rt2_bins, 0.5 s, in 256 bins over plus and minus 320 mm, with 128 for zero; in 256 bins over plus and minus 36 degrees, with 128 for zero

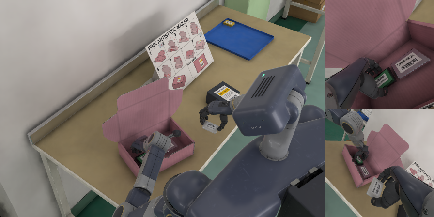R 446 -189 173, 17 12 -98, 80 56 21, 55, tips 15 8 124, 21 78 126, 4 78 126, -12 71 122, -28 73 109. L 556 50 30, 3 0 -100, -100 1 -3, 53, tips 15 -13 125, 21 -80 126, 4 -80 125, -13 -81 121, -27 -83 109. Base. Camera -288 540 1241, 60 -40 -69, -55 -83 1

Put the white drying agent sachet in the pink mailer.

0 129 130 127 127 129 124 149 128 128 128 128 128 128 128 128 128 128 128 128 128 128 128 128 128 148 128 128 128 117 128 128 128 128 128 128 128 128 128 128 128 128 128 128 128 128 128 128
